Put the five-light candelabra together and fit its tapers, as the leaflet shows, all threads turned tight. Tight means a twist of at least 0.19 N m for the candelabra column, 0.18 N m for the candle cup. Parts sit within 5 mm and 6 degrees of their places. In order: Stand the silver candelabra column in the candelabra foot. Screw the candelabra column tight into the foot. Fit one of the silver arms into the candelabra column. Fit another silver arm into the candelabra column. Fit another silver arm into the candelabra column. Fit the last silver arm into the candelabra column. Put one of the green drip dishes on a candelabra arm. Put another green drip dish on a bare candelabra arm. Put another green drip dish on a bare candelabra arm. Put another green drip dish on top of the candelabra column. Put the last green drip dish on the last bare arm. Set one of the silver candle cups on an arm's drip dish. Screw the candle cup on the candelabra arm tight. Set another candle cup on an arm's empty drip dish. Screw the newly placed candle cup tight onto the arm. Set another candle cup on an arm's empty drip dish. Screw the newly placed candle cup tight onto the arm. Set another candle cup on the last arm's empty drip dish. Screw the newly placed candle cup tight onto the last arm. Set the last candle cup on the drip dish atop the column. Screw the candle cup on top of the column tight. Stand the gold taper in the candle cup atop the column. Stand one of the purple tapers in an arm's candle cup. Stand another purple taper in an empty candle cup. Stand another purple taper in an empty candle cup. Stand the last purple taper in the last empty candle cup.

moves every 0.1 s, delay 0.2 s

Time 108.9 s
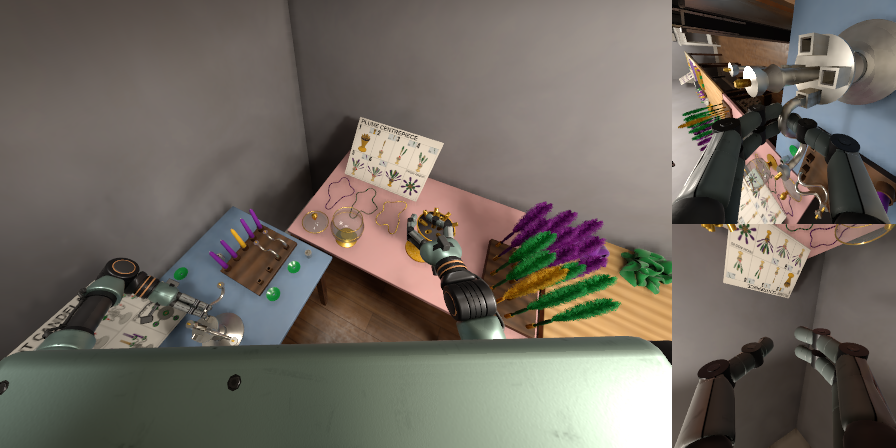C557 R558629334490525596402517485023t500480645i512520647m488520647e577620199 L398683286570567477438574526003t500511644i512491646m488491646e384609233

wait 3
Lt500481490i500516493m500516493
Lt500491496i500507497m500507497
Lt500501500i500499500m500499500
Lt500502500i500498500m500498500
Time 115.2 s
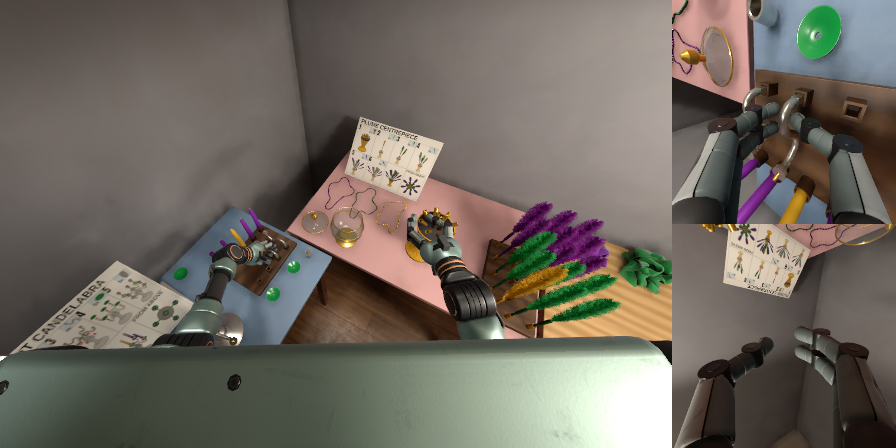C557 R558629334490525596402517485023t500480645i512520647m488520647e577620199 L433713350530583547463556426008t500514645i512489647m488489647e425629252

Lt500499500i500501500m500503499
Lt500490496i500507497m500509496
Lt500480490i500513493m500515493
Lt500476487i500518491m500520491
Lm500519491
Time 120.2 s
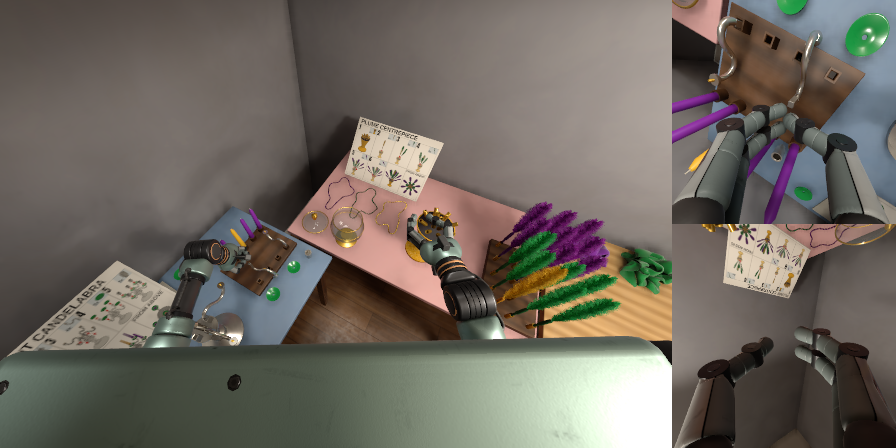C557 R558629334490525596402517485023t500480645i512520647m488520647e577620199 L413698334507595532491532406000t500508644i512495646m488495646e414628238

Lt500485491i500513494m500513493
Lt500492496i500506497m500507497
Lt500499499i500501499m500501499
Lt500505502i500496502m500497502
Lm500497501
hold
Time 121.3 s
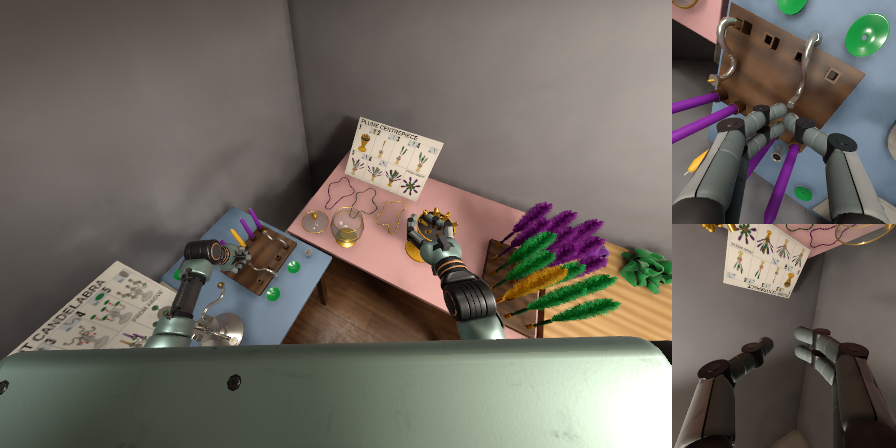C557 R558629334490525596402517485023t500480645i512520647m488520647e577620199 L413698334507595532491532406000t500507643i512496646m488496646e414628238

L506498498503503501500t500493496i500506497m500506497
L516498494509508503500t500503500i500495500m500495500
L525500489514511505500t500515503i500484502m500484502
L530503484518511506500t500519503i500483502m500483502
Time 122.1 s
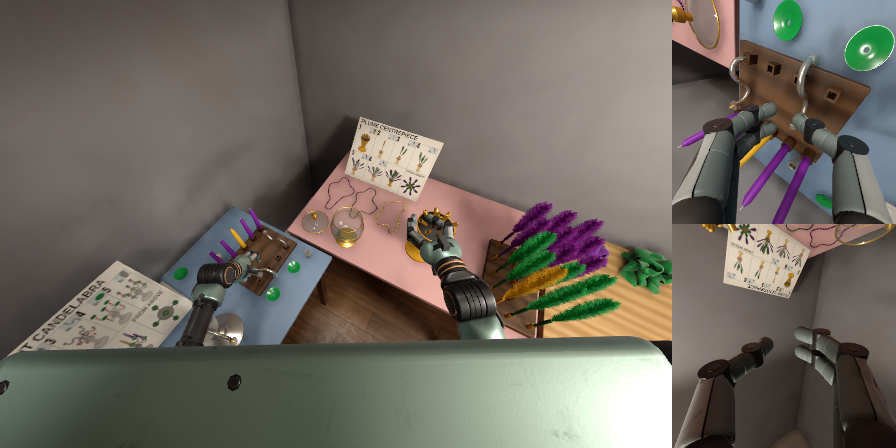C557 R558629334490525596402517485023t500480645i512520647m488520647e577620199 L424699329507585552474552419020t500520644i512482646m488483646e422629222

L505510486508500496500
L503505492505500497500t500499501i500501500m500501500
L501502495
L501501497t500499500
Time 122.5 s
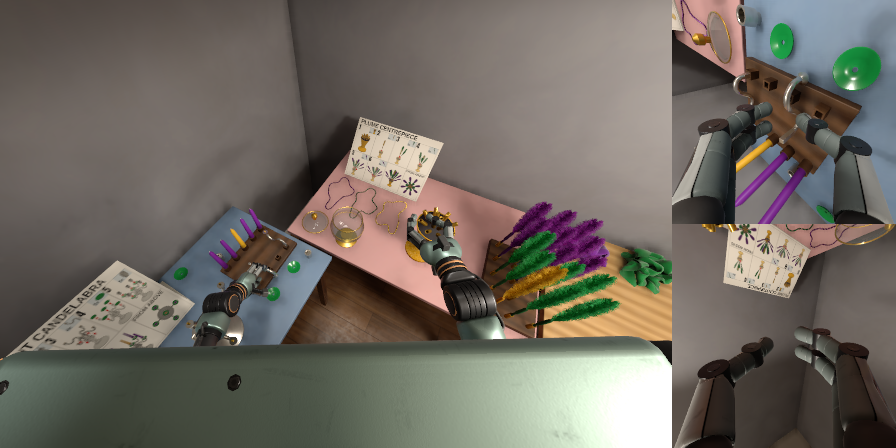C557 R558629334490525596402517485023t500480645i512520647m488520647e577620199 L429704322511575565473565429025t500522645i512479647m488479647e425627212

hold
hold
hold
hold
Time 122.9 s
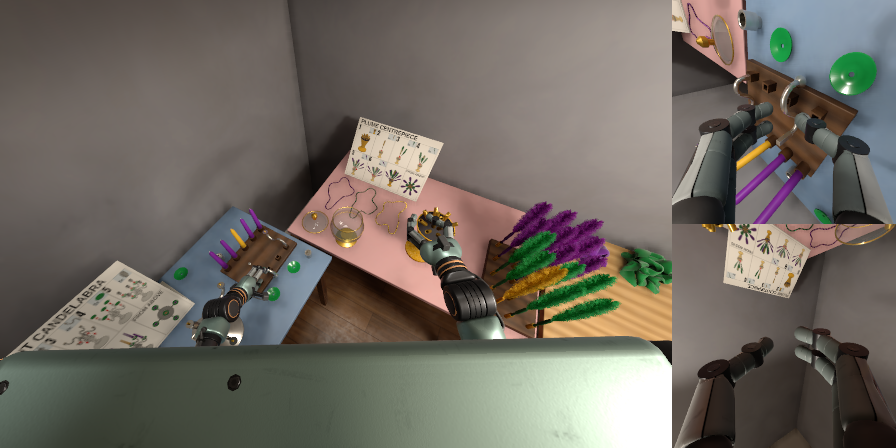C557 R558629334490525596402517485023t500480645i512520647m488520647e577620199 L430705321512574566474567430024t500521645i512480647m488480647e425627210

L500507508499500498500
L501514516498500496500
L502516518498500497500
L502515514
L502512510
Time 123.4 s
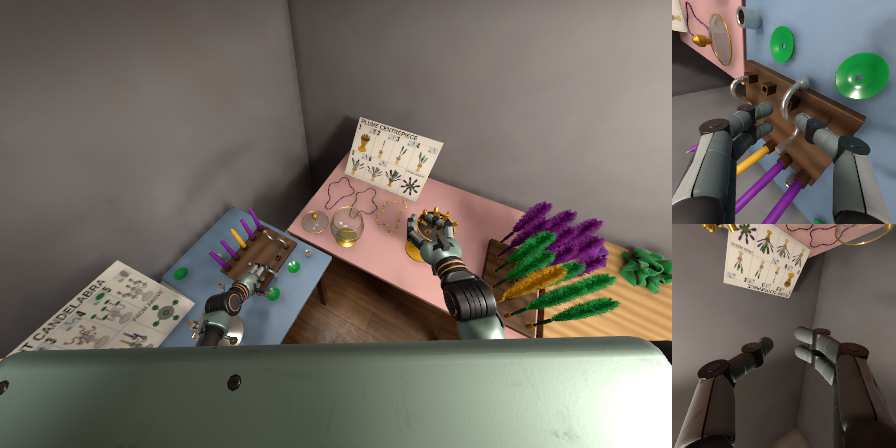C557 R558629334490525596402517485023t500480645i512520647m488520647e577620199 L430709325514575565476566429024t500521645i512480647m488480647e425628215

L502510508
L502508507
L501506505
L501504503
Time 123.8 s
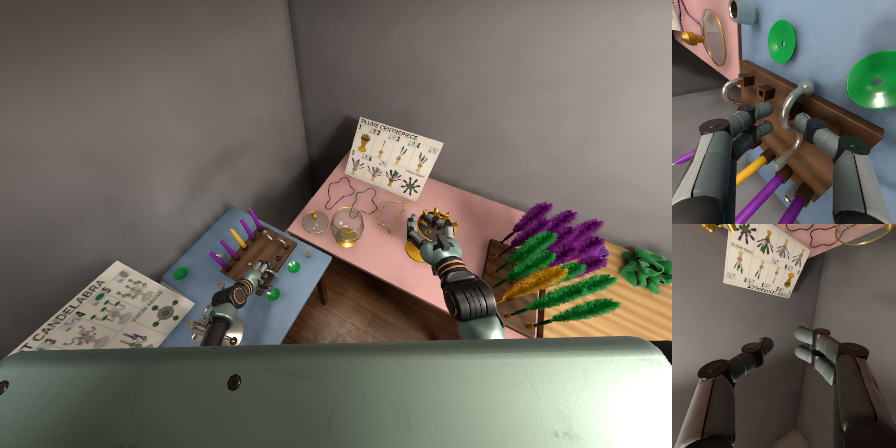C557 R558629334490525596402517485023t500480645i512520647m488520647e577620199 L431714329514575565476566429024t500521645i512480647m488480647e427630222

hold
hold
hold
L500500500t500496500i500505500m500504500
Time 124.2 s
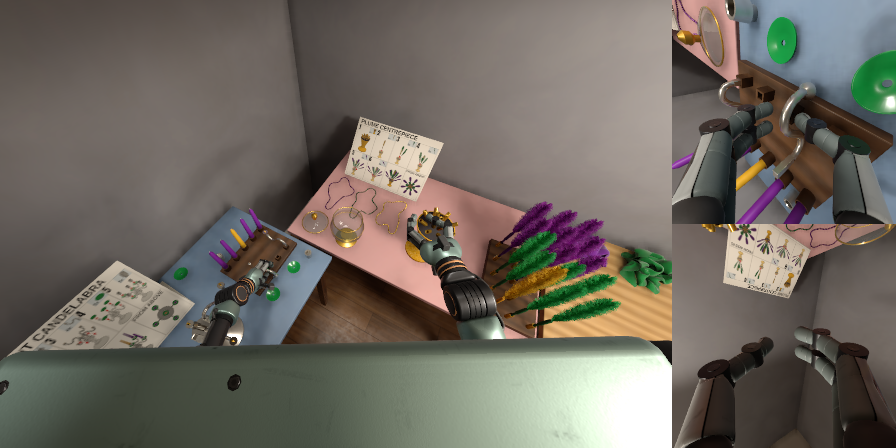C557 R558629334490525596402517485023t500480645i512520647m488520647e577620199 L431715331514575565476566429024t500521645i512480647m488480647e428631225

Lm500505500
L500500501t500496500i500506500m500505500
Lt500496500i500506500m500505500
Lt500496500i500506500m500505500
Lt500496500i500506500m500505500
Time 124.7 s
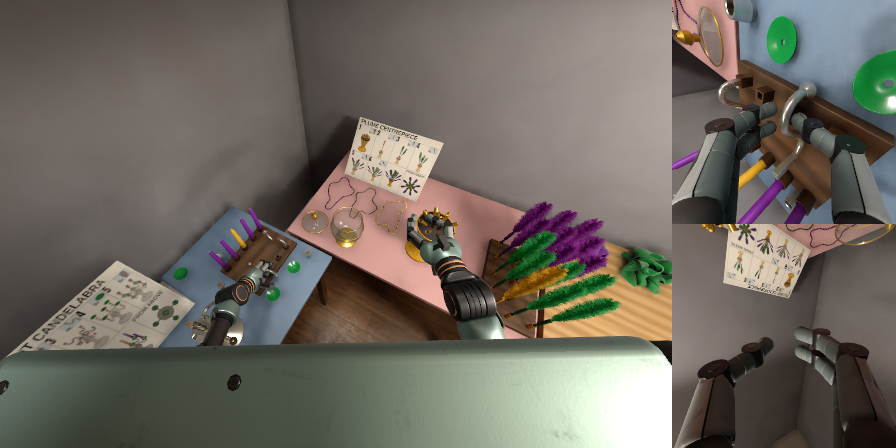C557 R558629334490525596402517485023t500480645i512520647m488520647e577620199 L431716331514575565476566429015t500517645i512485647m488485647e428631226

Lt500495500i500506500m500505500
Lt500501500i500501499m500506500
Lt500499499i500503498m500502499
Lt500490495i500509496m500507496
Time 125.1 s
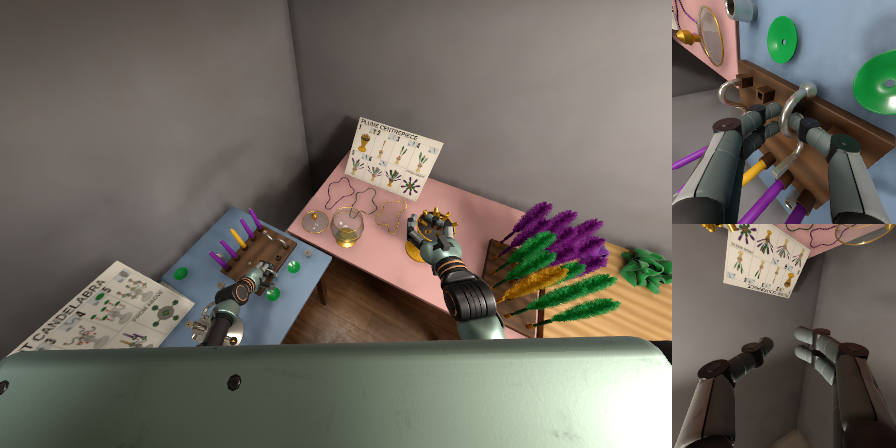C557 R558629334490525596402517485023t500480645i512520647m488520647e577620199 L431716331514575565476566429007t500513646i512490648m488489647e428631226

Lt500480491i500515494m500512494
Lt500475487i500519491m500517491
hold
Lt500478488
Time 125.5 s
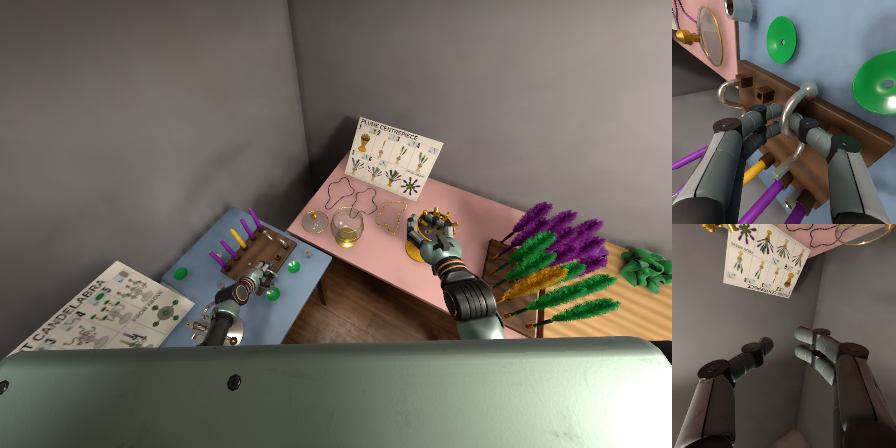C557 R558629334490525596402517485023t500480645i512520647m488520647e577620199 L431716331514575565476566429003t500512645i512492646m488492646e428631226

hold
hold
L500493500
L500486500
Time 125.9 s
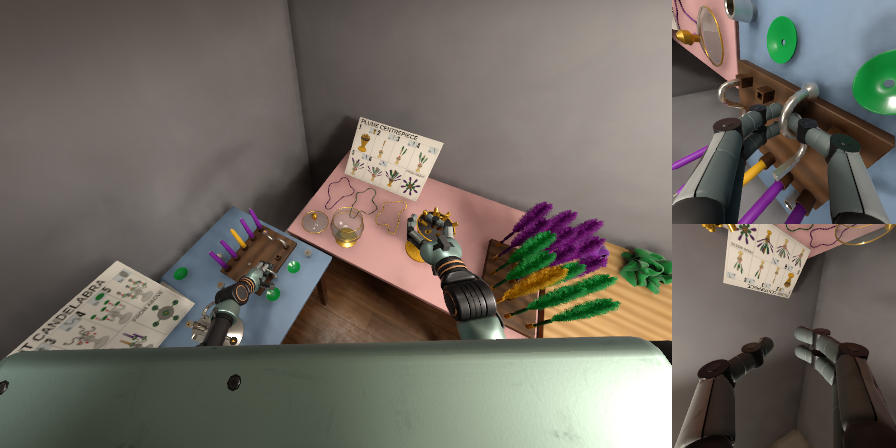C557 R558629334490525596402517485023t500480645i512520647m488520647e577620199 L431716331514575565476566429002t500511644i512492646m488492646e428631226

L500482499
L500480499
L500481499
L500482499
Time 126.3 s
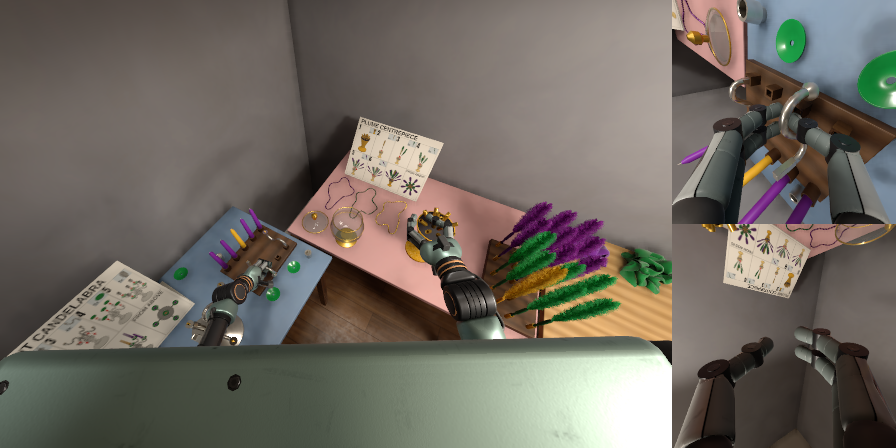C557 R558629334490525596402517485023t500480645i512520647m488520647e577620199 L431710331514575565476566429002t500511644i512492646m488492646e428630223

L500486499
L500491499
L500495500
hold
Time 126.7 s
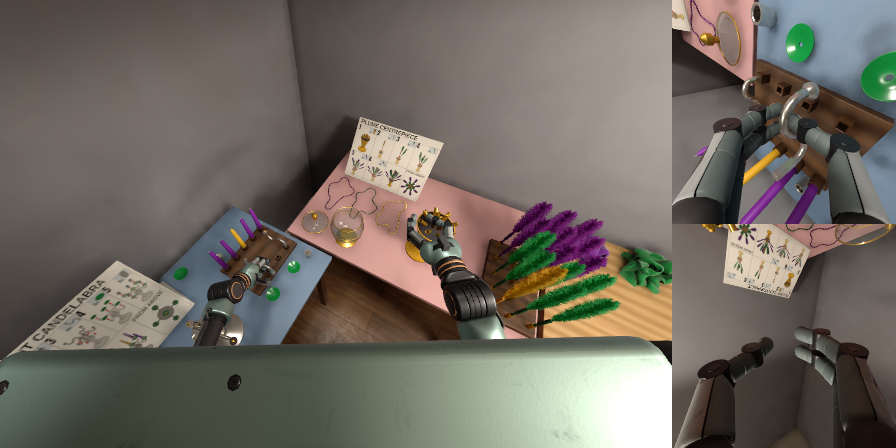C557 R558629334490525596402517485023t500480645i512520647m488520647e577620199 L431704331514575565476566429002t500511644i512492646m488492646e426629220

hold
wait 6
L506494488499506505500
L514490475497511509500
L521486459496513509500
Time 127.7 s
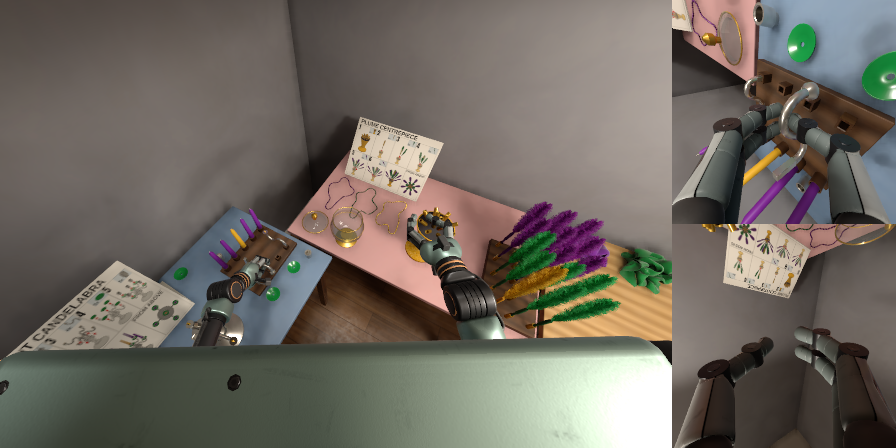C557 R558629334490525596402517485023t500480645i512520647m488520647e577620199 L431703331514575564475566429002t500511644i512492646m488492646e426629220

L525484447495512508500
L526485438493511506500
L524488436492509504500
L519494436490508504500
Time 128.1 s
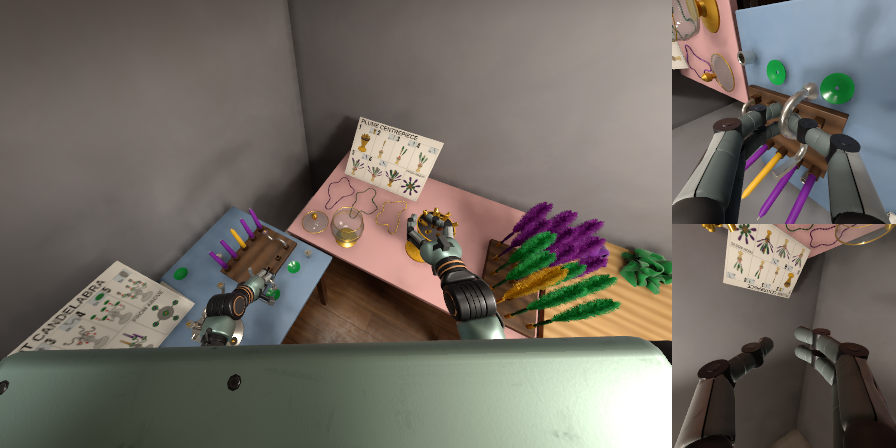C557 R558629334490525596402517485023t500480645i512520647m488520647e577620199 L440698312515581556455556431002t500511644i512492646m488492646e430626207

L512499435488508505500
L503506434487510508500
L494512436486513511500
L483517439486516514500
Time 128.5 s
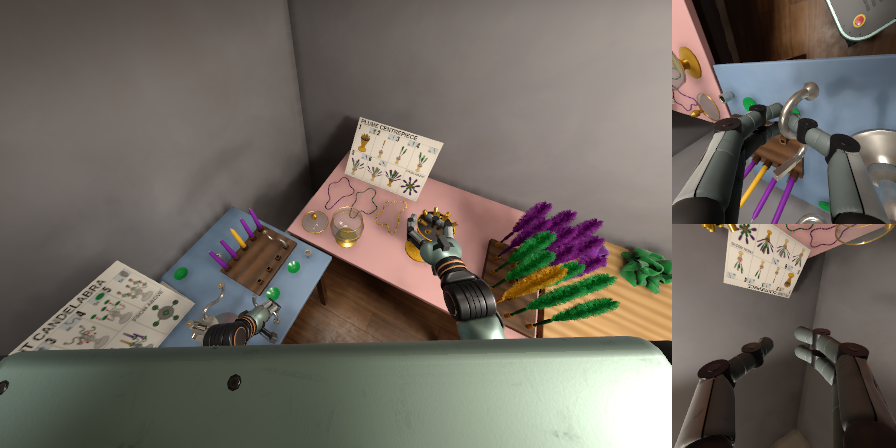C557 R558629334490525596402517486023t500480645i512520647m488520647e577620199 L447696285515590541443542430002t500511644i512492646m488492646e438617188

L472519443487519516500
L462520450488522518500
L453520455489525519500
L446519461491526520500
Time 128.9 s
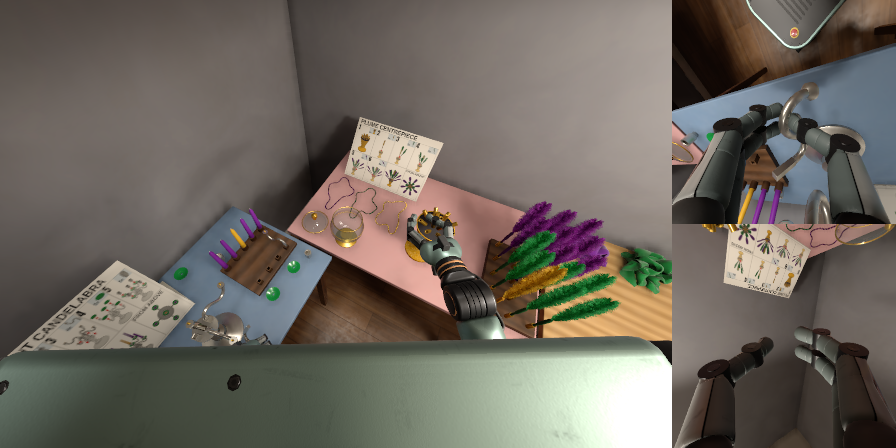C557 R558629334490525596402517485023t500480645i512520647m488520647e576620200 L438704259503598521420515441002t500511644i512492646m488492646e437608179

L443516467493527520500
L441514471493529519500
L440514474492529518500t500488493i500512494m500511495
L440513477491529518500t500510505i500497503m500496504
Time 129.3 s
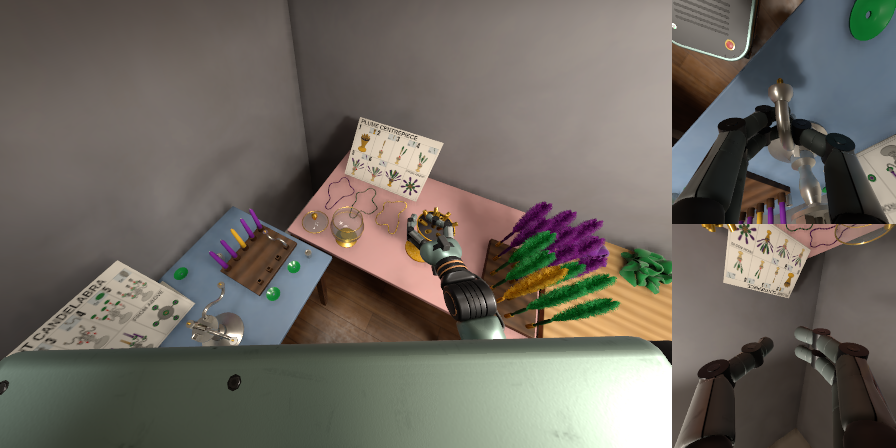C557 R558629334490525596402517485023t500480645i512520647m488520647e577620199 L416711243481598512404485476000t500502640i512499644m488498643e425603176

L445511481492526516500t500508504i500495502m500494503
L459509487493520512500t500498500i500503499m500502499
L481504494495510506500t500485492i500512494m500511494
L496500499t500480489i500516492m500516492
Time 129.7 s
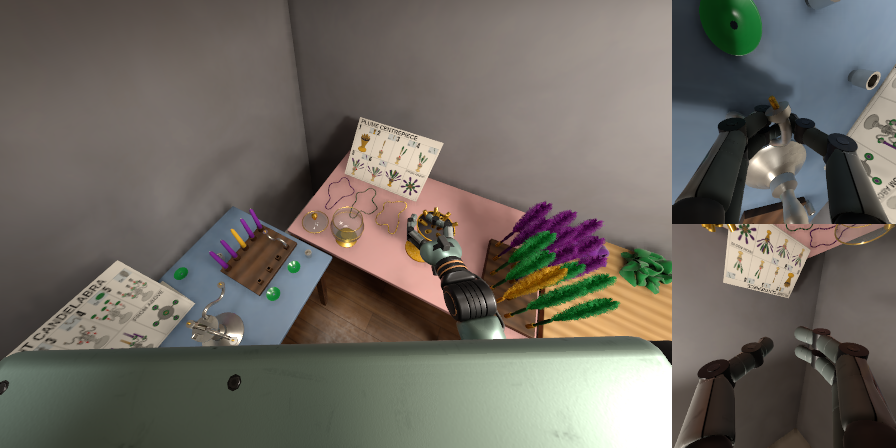C557 R558629334490525596402517485023t500480645i512520647m488520647e577620200 L391717234464592512409462518000t500509644i512496646m488494646e413600178

Lt500486493i500512494m500511495
L501499500500500500500
L499501500499500498500t500487493i500512494m500510495
L496504500498500495500t500486492m500511495
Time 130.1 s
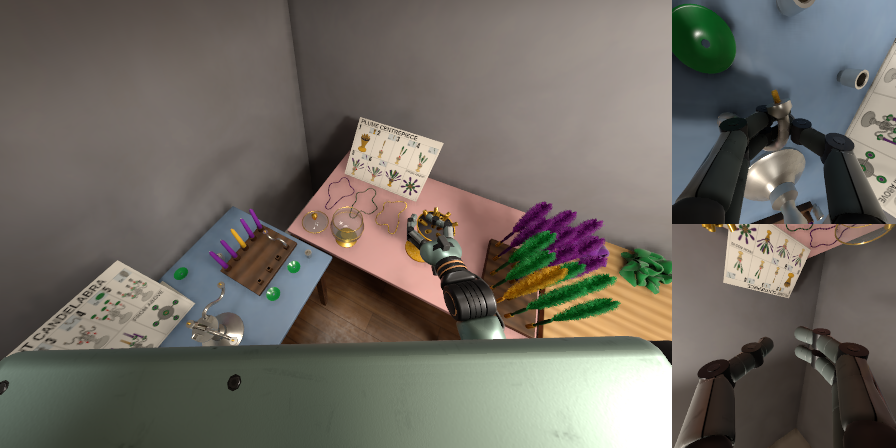C557 R558629334490525596402517485023t500480645i512520647m488520647e577620199 L388717233461592511412460524000t500503642i512499644m488498644e411600179

L494506500498500492500
L494507500498500490500t500489494i500510495m500508496
L495507500497500490500t500495498i500505498m500504499
L495507501497500490500t500496498m500503499
